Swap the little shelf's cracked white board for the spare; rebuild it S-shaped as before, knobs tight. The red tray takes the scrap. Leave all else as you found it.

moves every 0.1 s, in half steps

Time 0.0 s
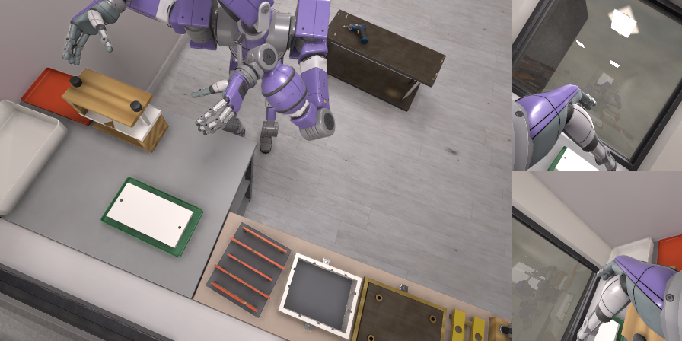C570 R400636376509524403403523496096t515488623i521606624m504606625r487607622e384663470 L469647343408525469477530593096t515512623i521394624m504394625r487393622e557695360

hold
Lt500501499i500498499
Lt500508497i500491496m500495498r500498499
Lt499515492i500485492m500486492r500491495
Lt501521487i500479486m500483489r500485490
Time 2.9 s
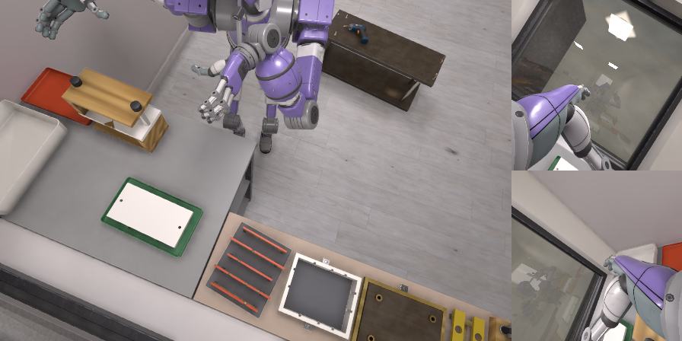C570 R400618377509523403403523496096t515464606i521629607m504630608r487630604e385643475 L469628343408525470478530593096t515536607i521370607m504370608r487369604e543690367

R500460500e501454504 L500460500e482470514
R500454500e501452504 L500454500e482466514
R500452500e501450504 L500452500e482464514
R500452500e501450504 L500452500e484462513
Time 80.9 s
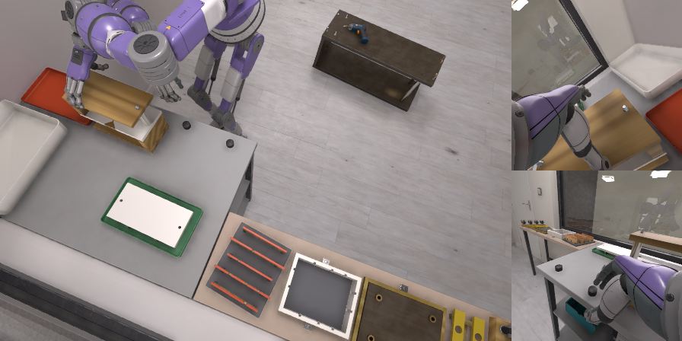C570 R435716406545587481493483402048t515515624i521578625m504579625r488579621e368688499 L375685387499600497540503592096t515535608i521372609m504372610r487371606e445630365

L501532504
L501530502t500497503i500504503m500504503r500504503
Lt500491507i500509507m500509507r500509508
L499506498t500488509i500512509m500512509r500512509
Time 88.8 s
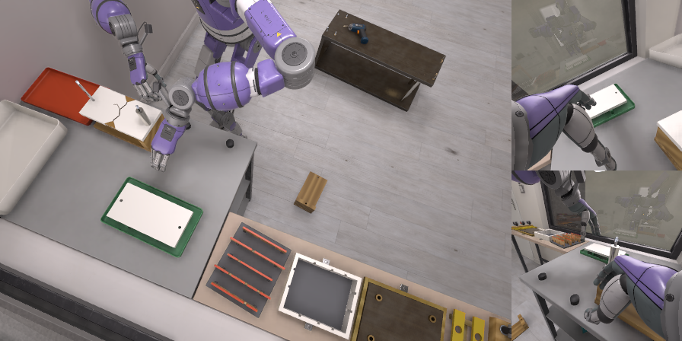C570 R421706400548586484486490402048t515515624i521578625m504579625r488579621e360680494 L435696336480598509540500592096t515513623i521393624m504392625r488392621e528632364

R478488470504504499500 L474526444496500491500t500514492i500487491m500485490r500488493
R473486465503504497500 L467532431496500489500t499517488i500482486m500486490r500487491
R466482457503504497500 L463538422496500489500t498513491m500487491r500487490
R462480453504504499500 L460540419493500488500t500508493m500492494
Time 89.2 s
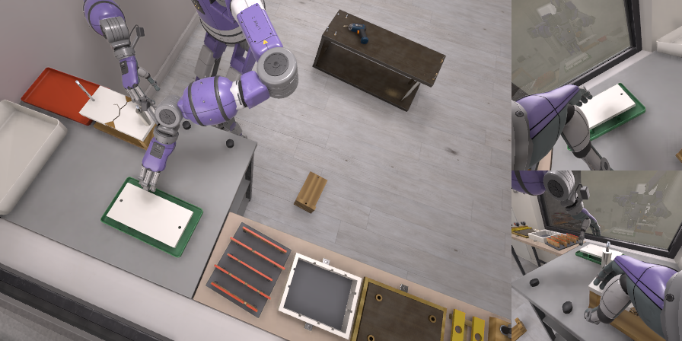C570 R416703393549586485483492402048t515515624i521578625m504579625r488579621e358678489 L429702324487599506540499591096t513529613i521375611m504376613r488377611e517634358

R460478447506504498500 L460540415493500488500e419514474
R460478447505504496500 L459540417493500488500e416512477
R460478447505506496500 L462542418493500488500
R461480451506506498500 L464552424494500490500
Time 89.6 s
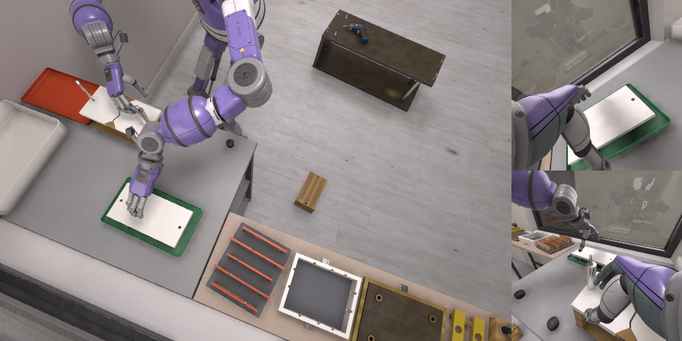C570 R408699382551585486480497402048t515515624i521578625m504579625r488579621e356674480 L421711306496600502541499591096t515534608i521372609m504371610r488371606e499638354

R465480456504504499500 L471560436495500493500
R470482462504504499500 L478568449496500495500
R478488472 L487560466
R486490480500502500500e497486486 L492544480
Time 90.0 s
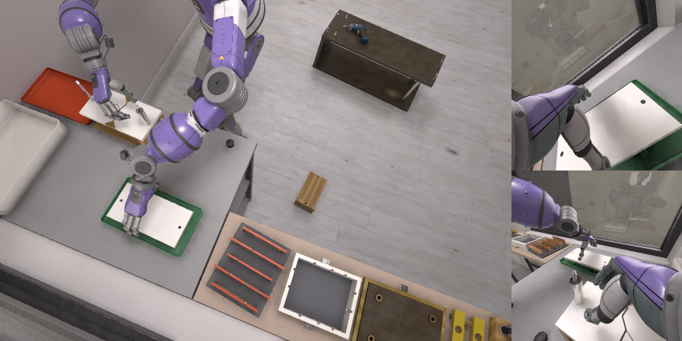C570 R401695374551585488477500403048t515515624i521578625m504579625r488579621e356670474 L416723296500600501541499591096t515534608i521372609m504371610r488371606e485645354

R492496490499502498500 L496526491
hold
hold
hold
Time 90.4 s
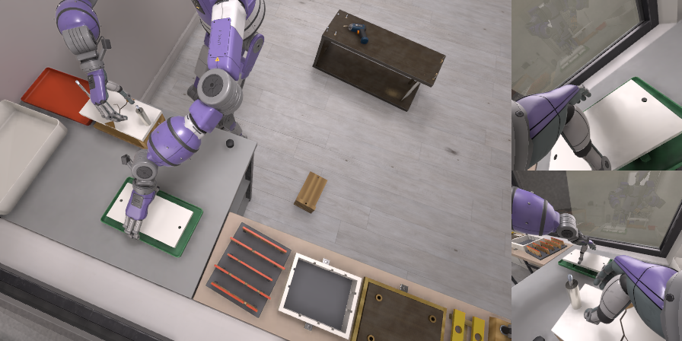C570 R400695373552584487476500403048t515515624i521578625m504579625r488579621e355669473 L415726294500600500541500591096t515534608i521372609m504371610r488371606e483647355

R516506496t500502500i500498500m500497500r500497500
R529514493t500504500i500495500m500495500r500495500
R543520489t500504500
R543520489i500499500m500499500
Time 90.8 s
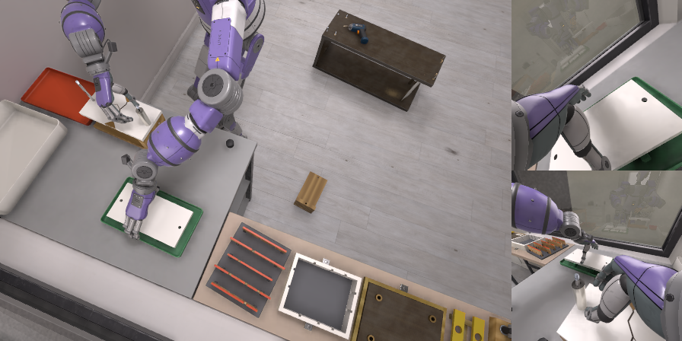C570 R405697372552584487476500403041t516518624i521575625m504575625r488575621e358671471 L415726294500600500541500591096t515534608i521372609m504371610r488371606e483647355

R541518490t500508499i499497500m500498499
R536516492t499503500i500496500m500496500r500497500
R522512496t499508500i500491500m500491500r500492500
R508508499t500509500i500489500m500489500r500488500
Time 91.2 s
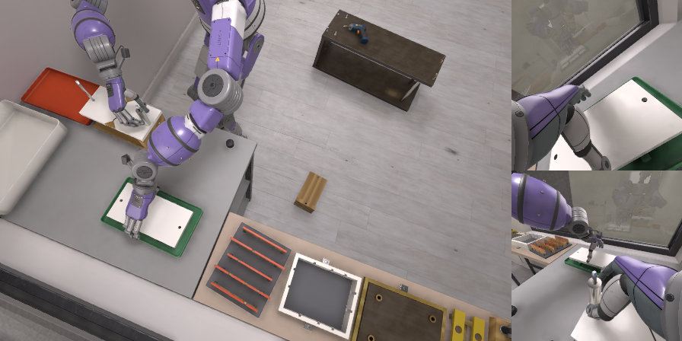C570 R412700370552584487476500403032t515523624i521570625m504570625r488571622e362674468 L415726294500600500541500591096t515534608i521372609m504371610r488371606e483647355

R500502500t500510500i500489500m500488500r500488500
R500502500501500502500t500510500i500490500m500495500r500495500
R500502500t500499500i500499500m500500499r500496500
Rt501506497i499496498m500499498
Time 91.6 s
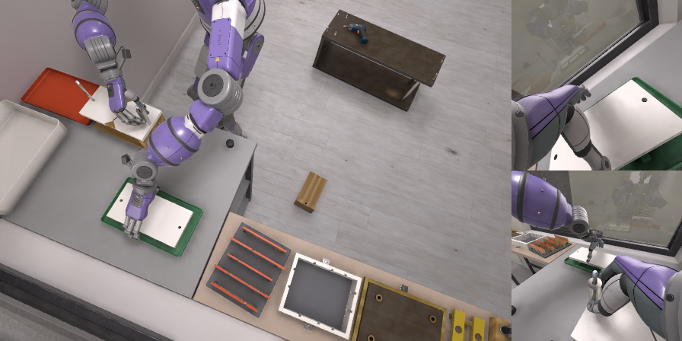C570 R412701370551585487476500403019t515529625i522563626m504563626r488561622e362674468 L415726294500600500541500591096t515534608i521372609m504371610r488371606e483647355

Rt501513495i499493497m500497498
Rt502516495i499491497m500496499
R500498500
R500484500i500490497m500495499r500499500
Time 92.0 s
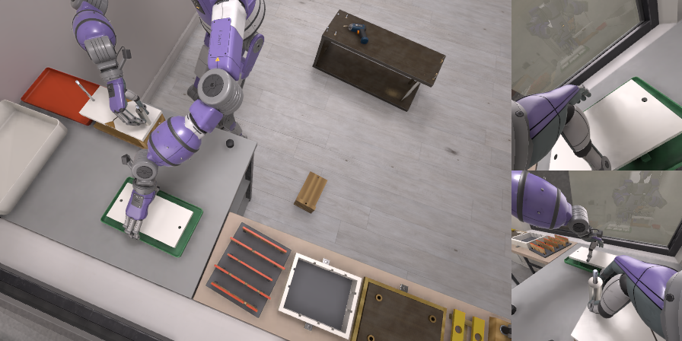C570 R412701370551585487476500403017t515531624i521563625m504563625r488559622e362674468 L415726294500600500541500591096t515534608i521372609m504371610r488371606e483647355

R500466500i500489497
R500448500
R500438500
R500434500e485468482
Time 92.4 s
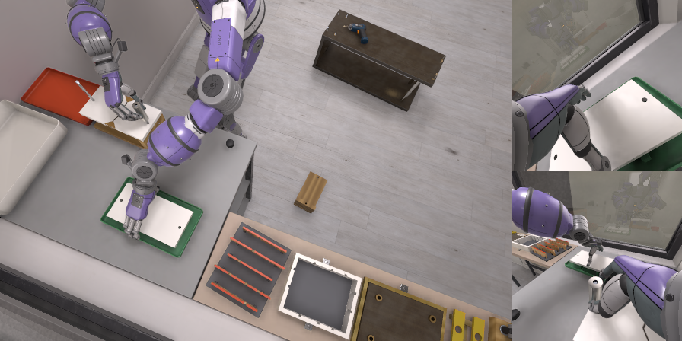C570 R412694370551585487476500403017t515531624i522563626m504562625r488558622e360671466 L415726294500600500541500591096t515534608i521372609m504371610r488371606e483647355

R500438500e485468484
R500448500e490472485
R502456499
R500476500
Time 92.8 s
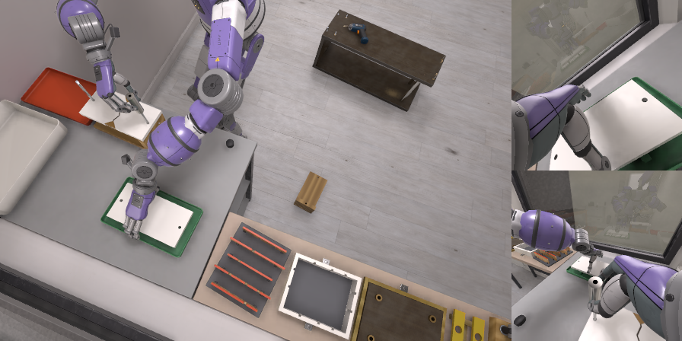C570 R412681370551585487476500403017t515531624i522563626m504562625r488558622e358665463 L415726294500600500541500591096t515534608i521372609m504371610r488371606e483647355

hold
R500500500
hold
R500496500
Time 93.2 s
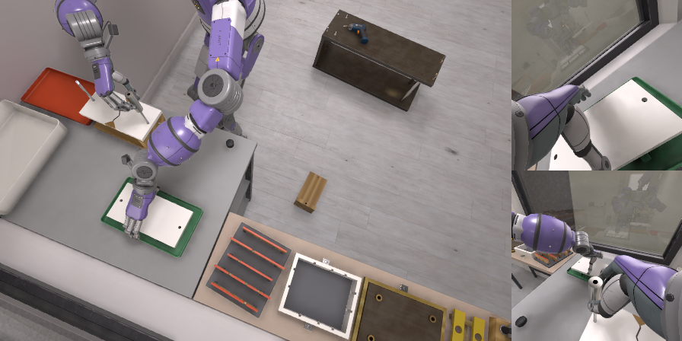C570 R412680370551585487476500403017t515531624i522563626m504562625r488558622e358665463 L415726294500600500541500591096t515534608i521372609m504371610r488371606e483647355

R500478500
R504460500
R522450502500498500500
R545458504500494500500
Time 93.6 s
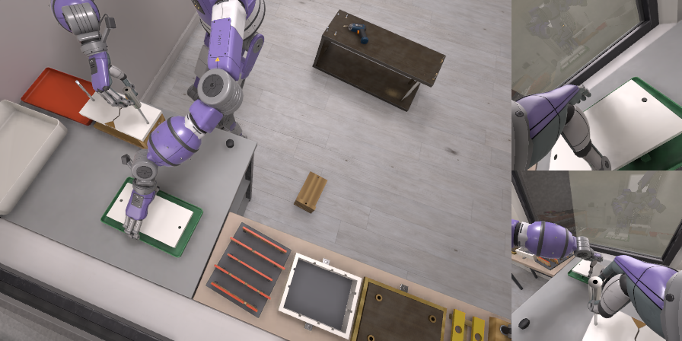C570 R413674370551585487476500403017t515531624i522563626m504562625r488558622e357662460 L415726294500600500541500591096t515534608i521372609m504371610r488371606e483647355

R572482504499488498500
R590510505500486500500
R597524507500484500500
R599526506500484500500
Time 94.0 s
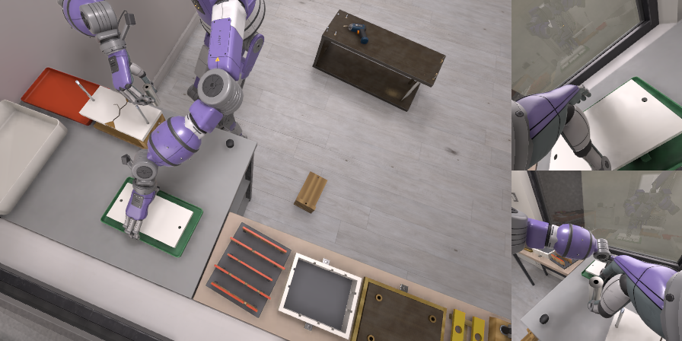C570 R431673371552585492486500401017t515531624i522563626m504562625r488558622e363663453 L415726294500600500541500591096t515534608i521372609m504371610r488371606e483647355

R597528507499484498500e543514466
R599530506499486498500
R590542505500486500500
R581558505500488500500
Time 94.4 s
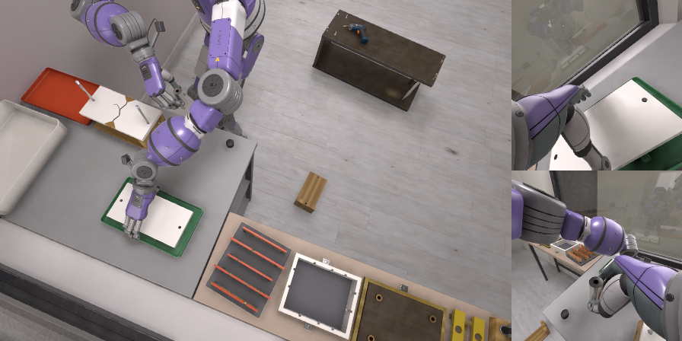C570 R451680373553585498496500400017t515531624i522563626m504562625r488558622e373667446 L415726294500600500541500591096t515534608i521372609m504371610r488371606e483647355

R562574504500490500500
R543588505500494500500
R521596505500496500500
R510600503e511538528
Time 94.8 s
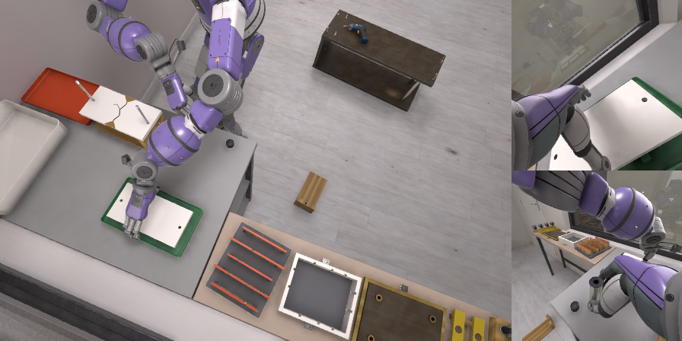C570 R460697373553585501502500400017t515531624i522563626m504562625r488558622e380675448 L415726294500600500541500591096t515534608i521372609m504371610r488371606e483647355

R500604500e509536529
R498600501e514534529
R498596501e517532528
R500588500e517528521
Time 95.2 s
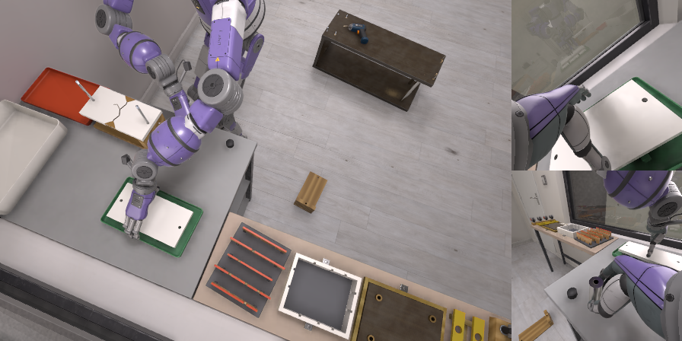C570 R460717373553585501502500400017t515531624i522563626m504562625r488558622e383682453 L415726294500600500541500591096t515534608i521372609m504371610r488371606e483647355

R500572500e515522516
R500550500e511514511
R500530500e507508506
R500524500e504506505
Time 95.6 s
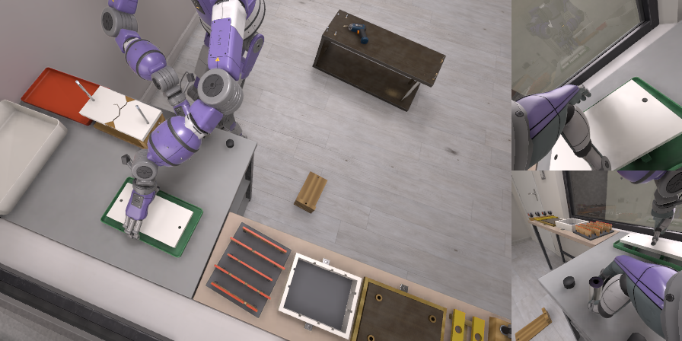C570 R460729373553585501502500400017t515531624i522563626m504562625r488558622e385685455 L415726294500600500541500591096t515534608i521372609m504371610r488371606e483647355

R500514500
Rt501514496i499489496
hold
hold
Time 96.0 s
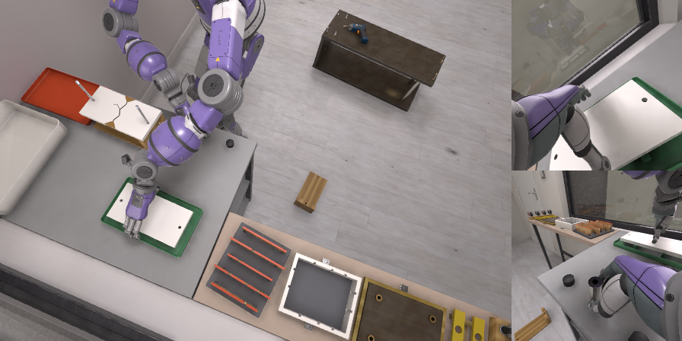C570 R461730373553585501502500400017t515530624i522563625m504562625r488558622e386686456 L415726294500600500541500591096t515534608i521372609m504371610r488371606e483647355

Rt500507498i499495498m500498499
R500504500t500501500i500500501m500501500
Rt500499500i500501500r500501500
R500500500t500499500i500502500m500502500r500502500
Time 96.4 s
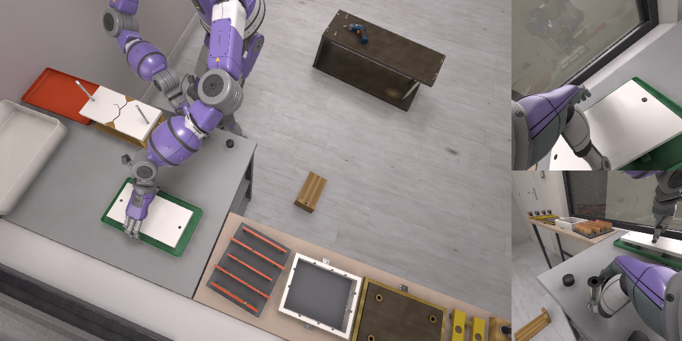C570 R460731373553585501502500400019t515529624i521564626m504562625r488558622e386686456 L415726294500600500541500591096t515534608i521372609m504371610r488371606e483647355

Rt500498499i500502499m500503500r500503500
R500496500t500497500i500503500m500503500r500504500
R500494500t500491500i500509500m500509500r500512500
R500488500t500496501i500503500m500504500r500509500
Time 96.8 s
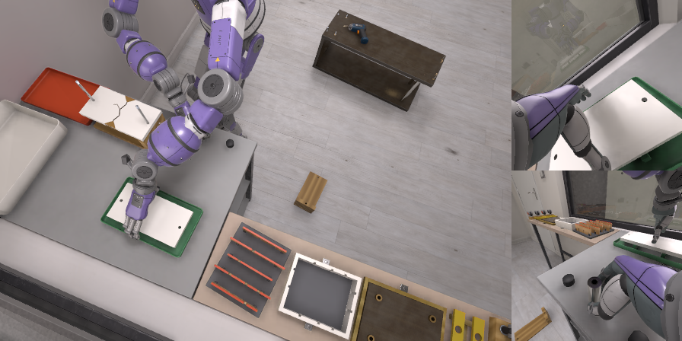C570 R460730373553585501502500400027t515526624i522568626m504567625r488563622e385686456 L415726294500600500541500591096t515534608i521372609m504371610r488371606e483647355

R497474499t500492500i500507500m500508500r500512500
R494456500t500490500i500509500m500510500r500512500
R489430500t500485500i500515500m500515500r500515500
R486412501t500482500i500517500m500517500r500517500e469470486
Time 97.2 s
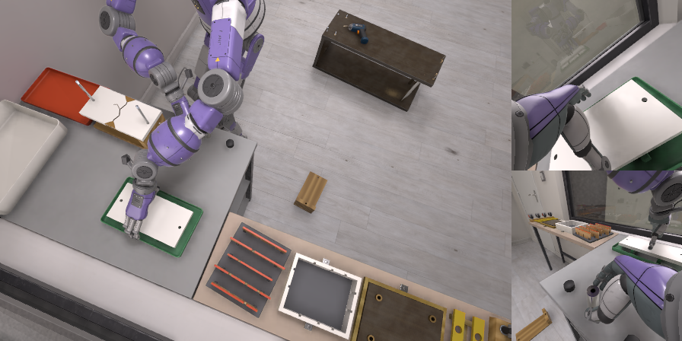C570 R459721374553585501502500400050t515514624i522579626m503579625r488579622e383684455 L415726294500600500541500591096t515534608i521372609m504371610r488371606e483647355

R470408512497504503500t500481500i500518500m501518500r500518500e459466495
R452416525497508508500t500481499i499515500m501518500r500516500
R433442543495510515500t500482497i500517497m500518499r500515499
R422470554495514519500t500482494i500517494m500518496r500519495
